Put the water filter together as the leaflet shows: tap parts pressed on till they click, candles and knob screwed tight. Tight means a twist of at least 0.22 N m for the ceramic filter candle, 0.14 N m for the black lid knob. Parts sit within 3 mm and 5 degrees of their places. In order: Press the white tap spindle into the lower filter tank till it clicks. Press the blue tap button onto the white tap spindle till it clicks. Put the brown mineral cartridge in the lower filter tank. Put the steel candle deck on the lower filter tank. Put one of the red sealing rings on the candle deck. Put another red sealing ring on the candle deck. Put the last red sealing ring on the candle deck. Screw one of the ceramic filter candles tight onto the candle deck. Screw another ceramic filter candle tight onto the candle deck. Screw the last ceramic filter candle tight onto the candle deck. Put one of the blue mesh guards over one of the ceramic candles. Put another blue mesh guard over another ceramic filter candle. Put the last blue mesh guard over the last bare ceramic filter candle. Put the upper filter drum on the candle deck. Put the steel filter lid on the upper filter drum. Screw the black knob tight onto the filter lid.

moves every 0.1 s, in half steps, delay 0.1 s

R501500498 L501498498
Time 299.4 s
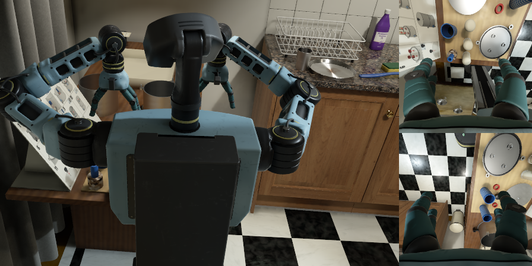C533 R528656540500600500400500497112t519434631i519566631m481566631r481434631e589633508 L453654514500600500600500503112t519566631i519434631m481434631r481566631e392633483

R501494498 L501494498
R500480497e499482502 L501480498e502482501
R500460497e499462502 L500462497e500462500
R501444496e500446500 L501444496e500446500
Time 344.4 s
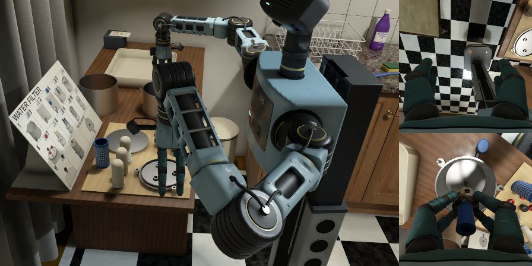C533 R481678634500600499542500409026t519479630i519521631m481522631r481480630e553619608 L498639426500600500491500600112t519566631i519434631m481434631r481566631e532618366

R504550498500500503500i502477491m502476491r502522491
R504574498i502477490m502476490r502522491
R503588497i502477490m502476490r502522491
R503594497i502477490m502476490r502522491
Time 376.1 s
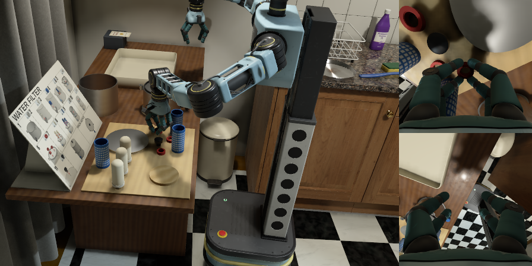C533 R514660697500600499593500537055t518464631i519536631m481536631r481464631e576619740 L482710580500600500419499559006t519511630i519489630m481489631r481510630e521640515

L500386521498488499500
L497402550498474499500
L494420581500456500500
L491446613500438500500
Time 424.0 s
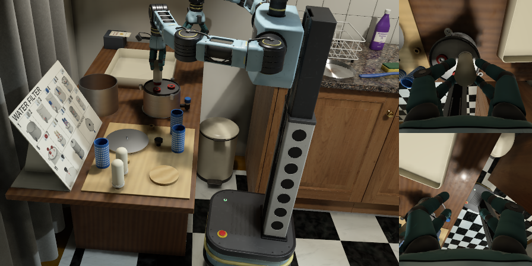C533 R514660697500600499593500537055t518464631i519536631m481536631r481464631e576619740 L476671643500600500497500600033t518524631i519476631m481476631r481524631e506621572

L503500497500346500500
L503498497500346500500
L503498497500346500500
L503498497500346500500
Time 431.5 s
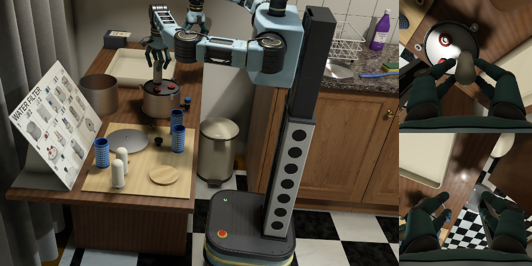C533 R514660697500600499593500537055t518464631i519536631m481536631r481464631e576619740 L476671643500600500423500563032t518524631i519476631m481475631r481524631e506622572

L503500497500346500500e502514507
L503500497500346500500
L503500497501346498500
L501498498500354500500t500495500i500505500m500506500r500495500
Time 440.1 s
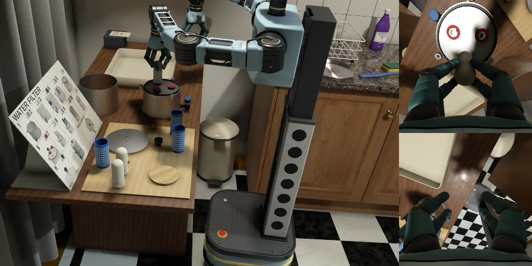C533 R514660697500600499593500537055t518464631i519536631m481536631r481464631e576618740 L476672643500600500415500448015t519515631i519484631m481484631r481516630e506624572

L503498497502648501500t499489496i500517493m500515494r500486494
L501498496502648501500
L501498496502650501500
L501498496499650502500i500516494
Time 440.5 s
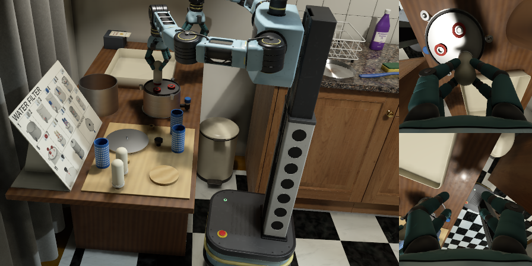C533 R514660697500600499593500537055t518464631i519536631m481536631r481464631e576618740 L476672643500600500404500529015t519515631i519484631m481484631r481515630e506623572

L501498496499648502500
L501498496502648501500
L501498496502648501500
L501498496502648501500
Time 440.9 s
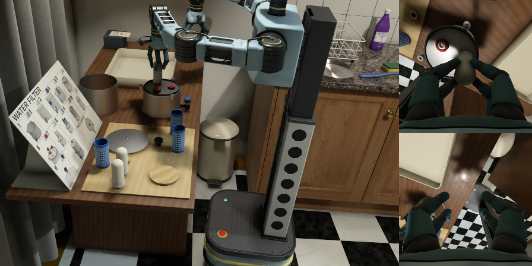C533 R514660697500600499593500537055t518464631i519536631m481536631r481464631e576618740 L476672643500600500449500586014t519515631i519484631m481484631r481515630e506622572

L501498496500648500500
L501498496500648500500
L501498496500648500500
L501498496502648501500
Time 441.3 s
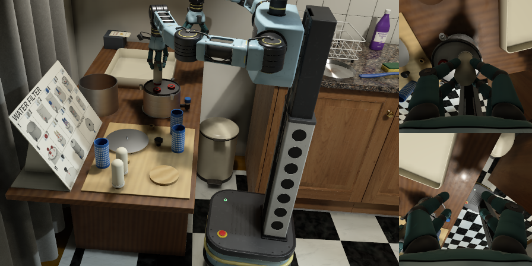C533 R514660697500600499593500537055t518464631i519536631m481536631r481464631e576618740 L476672643500600500541500591014t519515631i519484631m481484631r481515630e506621572

L501498496502648501500
L501498496500648500500
L501498496500648500500
L501498496500650500500
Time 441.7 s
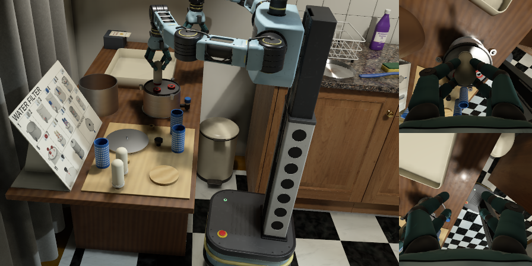C533 R514660697500600499593500537055t518464631i519536631m481536631r481464631e576618740 L476672643500600500595500530014t519515631i519484631m481484631r481515630e506621572

L501498496500642500500
L501498496500602500500e502508504
L501498496500556500500
Li501517493m501512495r501485494
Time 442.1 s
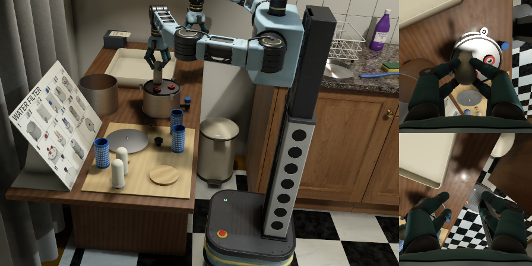C533 R514660697500600499593500537055t518464631i519536631m481536631r481464631e576618740 L476672643500600500592500460014t520514631i519484631m481487630r481515630e506620572

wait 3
Lt499495498i501509497m501505498r500493497
Lt500501500i500501500m500501500r500501500
Lt500502500i500498500m500498500r500502500
Lt499504500i500496500m500496500r500504500
Lt499510500i500492499m500490500r500508500
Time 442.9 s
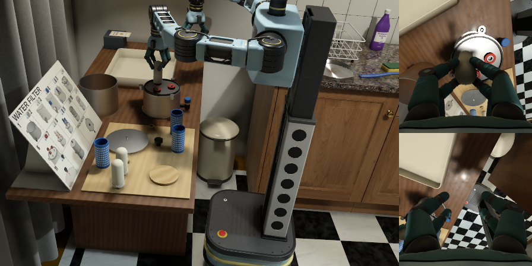C533 R514660697500600499593500537055t518464631i519536631m481536631r481464631e576618740 L476672643500600500590500456017t522514631i519481631m481486630r481517630e506621572

Lt498511500i500492499m500488500r500510500
Lt498510500i500496500m500489501r500505501
Lt498503500m500496501
L501486498t499499500i500501500
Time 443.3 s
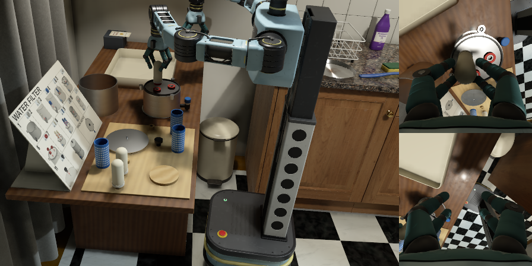C533 R514660697500600499593500537055t518464631i519536631m481536631r481464631e576618740 L476672642500600500590500455035t519526631i519475631m481475631r481525631e506621572

L501462498
L500444484502490501500i500501500m500501500
L496438458502472501500
L494452424500448500500t500504500i500497500m500497500r500504500
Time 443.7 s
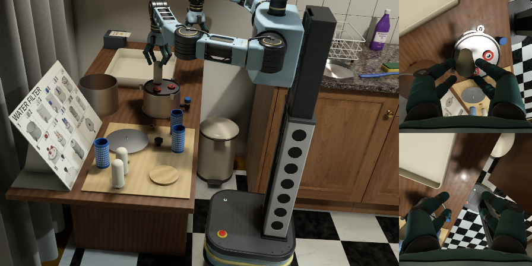C533 R514660697500600499593500537055t518464631i519536631m481536631r481464631e576618740 L476666641500600500591500458033t519524631i519475631m481475631r481524631e506619572

L487474395500426500500
L484496371498408499500
L481510355500396497500
L480520344500388497500
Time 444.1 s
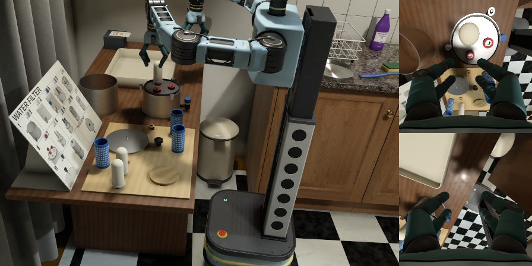C533 R514660697500600499593500537055t518464631i519536631m481536631r481464631e576618740 L473662625499600500600501498039t519528631i519473631m481473631r481528631e504617558

L480524339500384497500
L481526337498382499500
L479528336498380499500
L479530336498380499500
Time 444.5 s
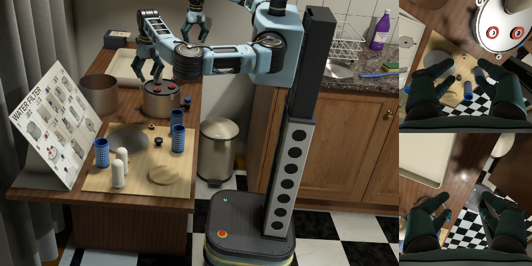C533 R514660697500600499593500537055t518464631i519536631m481536631r481464631e576618740 L469666599499600501581500559040t519528631i519472631m481472631r481528631e507620536

L479530336498380499500
L479532336498382499500
L481530337498382499500
L481530337500382500500
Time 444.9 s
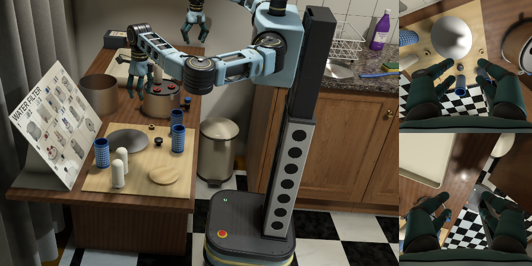C533 R514660697500600499593500537055t518464631i519536631m481536631r481464631e576618740 L464671572500600501525499597040t519528631i519472631m481472631r481528631e515623518

L481528337500382500500
L480530339498382499500
L480530339498382499500
L482528345498388499500
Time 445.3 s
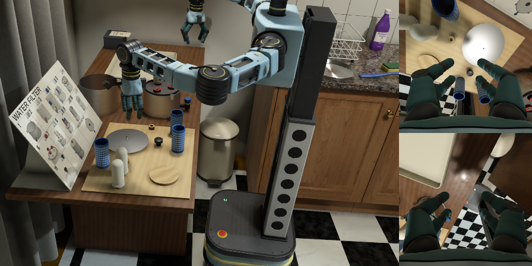C533 R514660697500600499593500537055t518464631i519536631m481536631r481464631e576618740 L460676546500600501458499591040t519528631i519472631m481472631r481528631e525624506

L482526357497396500500
L484522379497412500500
L488516406497432500500
L492510438499456502500
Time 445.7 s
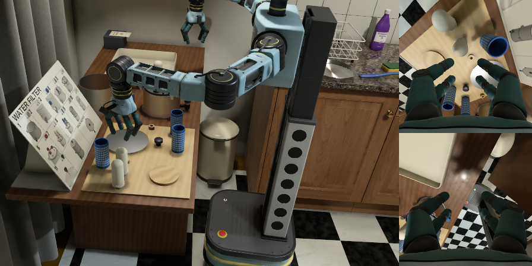C533 R514660697500600499593500537055t518464631i519536631m481536631r481464631e576618740 L457680525501600501418500558040t519528631i519472631m481472631r481528631e530625501

L497504469499476502500
hold
hold
hold
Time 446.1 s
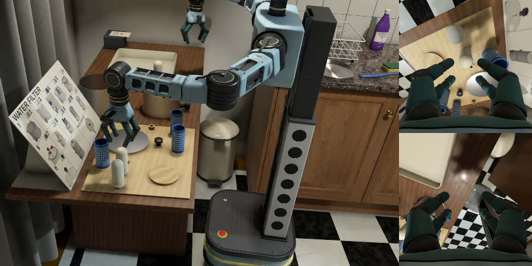C533 R514660697500600500593500537055t518464631i519536631m481536631r481464631e576618740 L456681517500600501408500540040t519528631i519472631m481472631r481528631e531625501

hold
hold
L502500501
L502500504
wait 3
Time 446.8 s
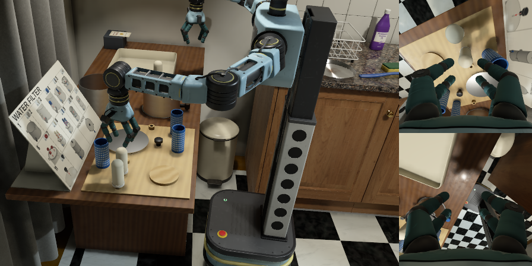C533 R514660697500600500593500537055t518464631i519536631m481536631r481464631e576618740 L456682517500600500408500540040t519528631i519472631m481472631r481528631e531625501

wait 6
L503520500t500499500i500502500m500503500r500497500
L503544500t500495499i500508498m500509498r500491498
L503564500t500498500i500503499m500503499r500497499e496514505
L503570500t500494499i500509498m500509498r500491498e492516506
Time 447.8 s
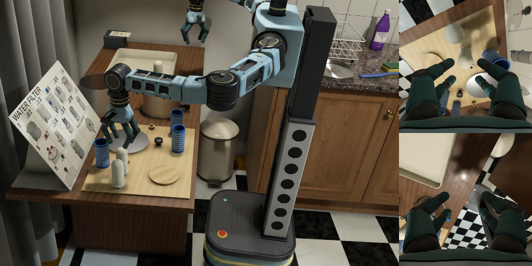C533 R514660697500600500593500537055t518464631i519536631m481536631r481464631e576618740 L456684518500600500408500540037t519527631i519474631m481475631r481526631e531626501

L503562500t500501501i500497501m500496501r500503501e492514506
L503550500m500496501
L503530500
hold
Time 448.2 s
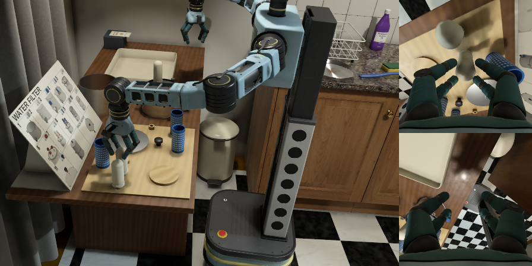C533 R514660697500600500593500537055t518464631i519536631m481536631r481464631e576619740 L456695518500600500408500540032t519525631i519477630m481477631r481523631e530629502

hold
Lt500495500i500504500m500505500r500495500
Lm500505500
Lt500495500i500505500r500495500
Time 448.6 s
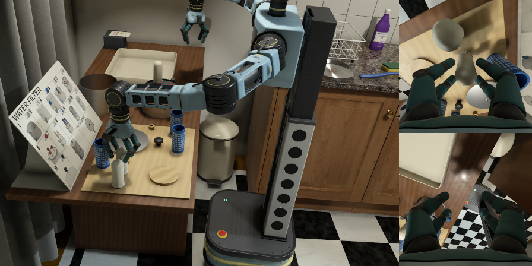C533 R514660697500600500593500537055t518464631i519536631m481536631r481464631e576619740 L456697518500600500408500540034t519525631i519475631m481475631r481525631e530629502

Lt500495500i500504500m500505500r500495500
Lt500495500i500504500m500505500r500495500
Lt500495500i500504500r500495500
Lt500495500i500504500m500500501r500499500
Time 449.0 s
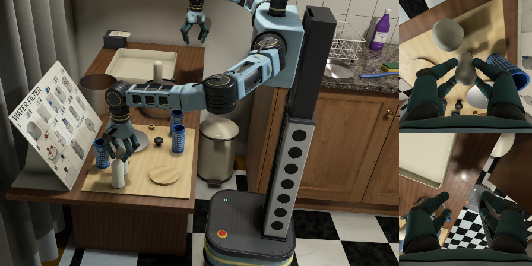C533 R514660697500600500593500537055t518464631i519536631m481536631r481464631e576619740 L456697518500600500408500540024t519519631i519480631m481480631r481520631e530629502

Lt500499500i500504500m500499500r500501500
Lt500497499i500503499m500505498r500495498
Lt500494497i500508497m500512496r500488496
Lt500492497i500511496m500514495r500486495
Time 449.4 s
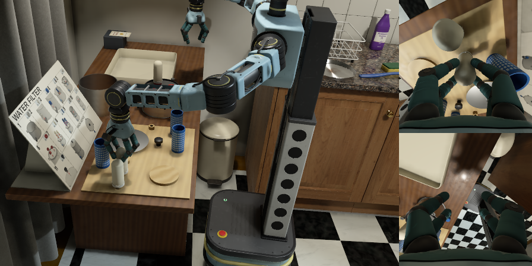C533 R514660697500600500593500537055t518464631i519536631m481536631r481464631e576619740 L456697517500600500408500540017t519516631i519482631m481481631r481518631e530629502

hold
L502498501
hold
Li500510496r500488496
Lt499493498i500511496m500513496
Lr500487496
L502486501t499493497m500513495r500487495
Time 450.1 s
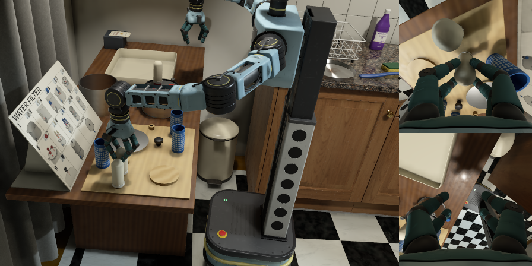C533 R514660697500600500593500537055t518464631i519536631m481536631r481464631e576619740 L456697518500600500408500540014t519514631i519484630m481483631r481516631e530629502

L503462503i500512496m500514495
L507440519500492500500t500492497r500486495
L517426548500480500500i500512495m500515494
L525422576500470500500i500513495m500516494r500485494
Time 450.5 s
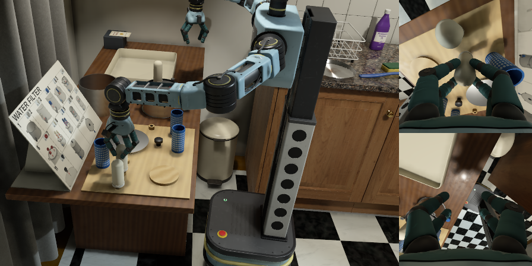C533 R514660697500600500593500537055t518464631i519536631m481536631r481464631e576619740 L456693518500600500408500539014t519514630i519484630m481483631r481516631e531628501

L531426600500462500500i500514494m500517493
L535432616501454498500t499491497r500484494
L539436630501448498500m500516494
L541436640501444498500
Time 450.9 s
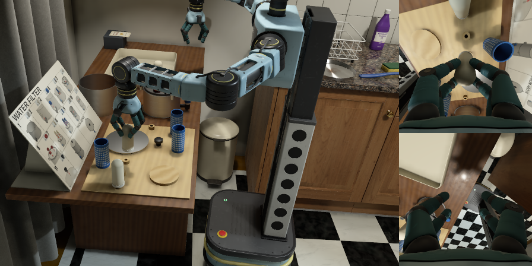C533 R514660697500600500593500537055t518464631i519536631m481536631r481464631e576619740 L460682530499600500403499524014t519514630i519484630m481483631r481516631e531625501

L545438645501442498500e457484535
L545440648501442498500
L546442649501440498500
L546444649501440498500
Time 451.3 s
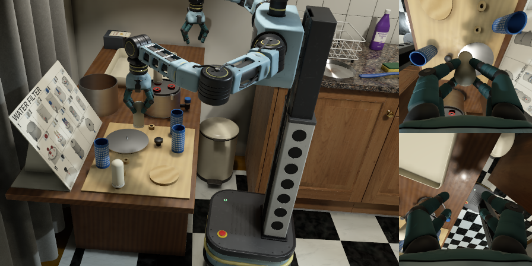C533 R514660697500600500593500537055t518464631i519536631m481536631r481464631e576619740 L466672552499600500400499493013t519514630i519484630m481483631r481516631e525623505

L546446649501440498500
L546446649501440498500
L546446649501440498500
L546446649501440498500
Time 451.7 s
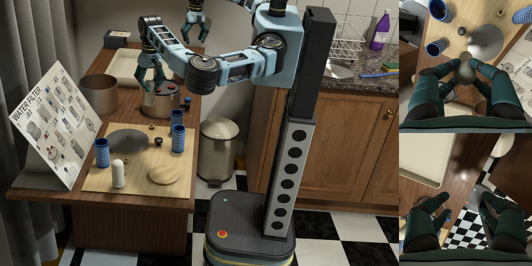C533 R514660697500600500593500537055t518464631i519536631m481536631r481464631e576619740 L474662580499600499410499456013t519514630i519484630m481484631r481516631e516621517

L546446649501440498500e451460610
L546446649503440500500e461444614
L546448649503440500500e470440622
L546448644502442501500e482446621
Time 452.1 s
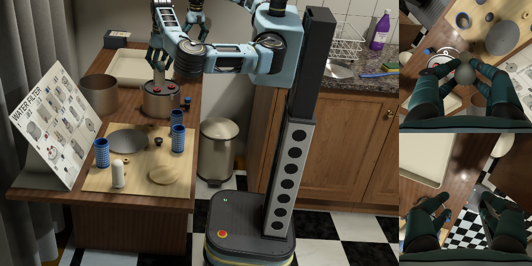C533 R514660697500600500593500537055t518464631i519536631m481536631r481464631e576619740 L482653604500600499431500428013t519514630i519484630m481484631r481516631e508615534

L544452637503446500500e493442620
L538458616503454500500e503448602
L530466591503462500500
L521478559502474501500
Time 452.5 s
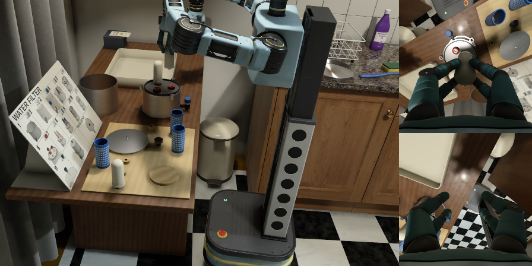C533 R514660697500600500593500537055t518464631i519536631m481536631r481464631e576619740 L489646627500600499456500410013t519513630i519484630m481484631r481515631e506605554

L511488530
L505494510
hold
hold
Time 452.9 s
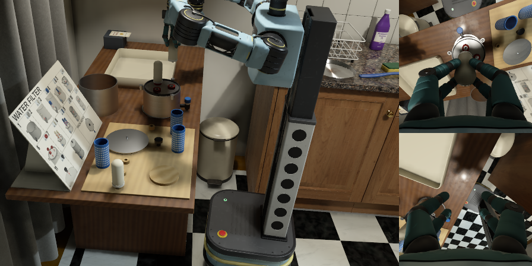C533 R514660697500600499593500537055t518464631i519536631m481536631r481464631e576619740 L491643635500600499467499406013t519513630i519484630m481484631r481515631e507602561

hold
hold
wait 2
L502498494
hold
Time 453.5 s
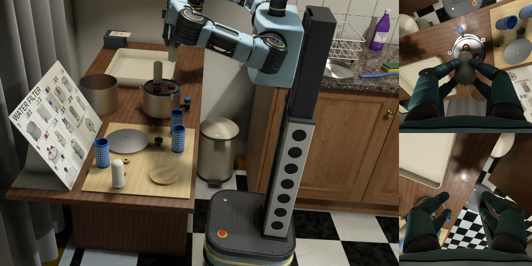C533 R514660697500600499593500537055t518464631i519536631m481536631r481464631e576619740 L491643635500600500467500406013t519513630i519484630m481484631r481515631e507602561

hold
hold
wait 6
L501512496502486501500
L501530496502472501500
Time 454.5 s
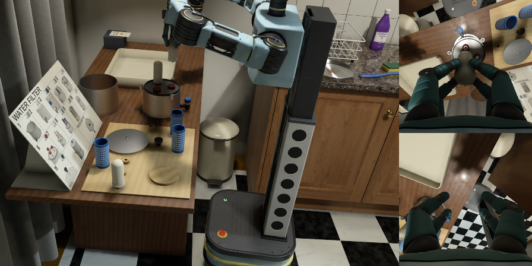C533 R514660697500600499593500537055t518464631i519536631m481536631r481464631e576619740 L491643635500600500467500406013t519513630i519484630m481484631r481515631e507602561

L502556494502470501500
L502574494502478501500
L503588497
L503594497
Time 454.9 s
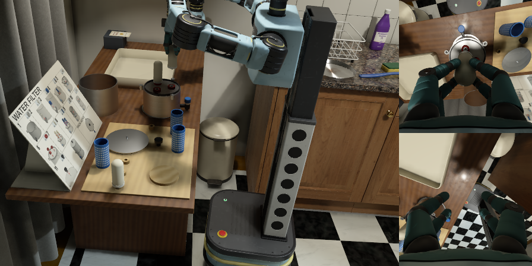C533 R514660697500600499593500537055t518464631i519536631m481536631r481464631e576619740 L491652634499600501481500402013t519513630i519485630m481484631r481515631e506605559

L503588497
L503576497
L503554497
L503538497
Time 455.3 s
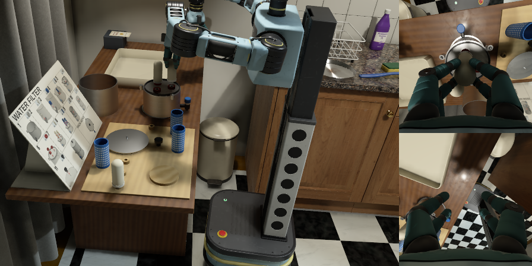C533 R514660697500600499593500537055t518464631i519536631m481536631r481464631e576619740 L491667634499600501482500402013t519513630i519485630m481484631r481515631e505612558

L503522500501500498500
L503514500500500497500
hold
L501502498
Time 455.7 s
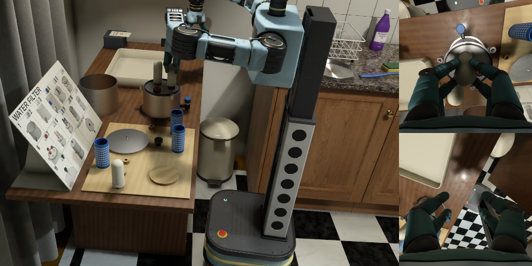C533 R514660697500600499593500537055t518464631i519536631m481536631r481464631e576619740 L491671634500600501482501402013t519513630i519485630m481484631r481515631e504614558

hold
hold
L501502498500548500500
L501502498500598500500
L501502498500636500500
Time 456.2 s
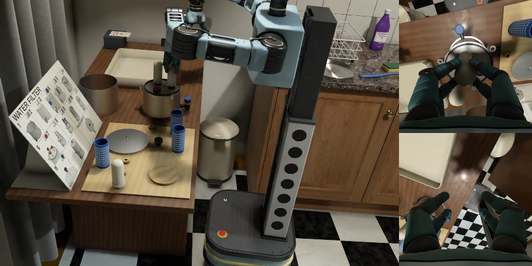C533 R514660697500600499593500537055t518464631i519536631m481536631r481464631e576619740 L491671634500600500470500405013t519513630i519485630m481484631r481515631e504614559

L501502498500650500500
L501502498500656500500
L501502498500658500500
L501502498502658501500
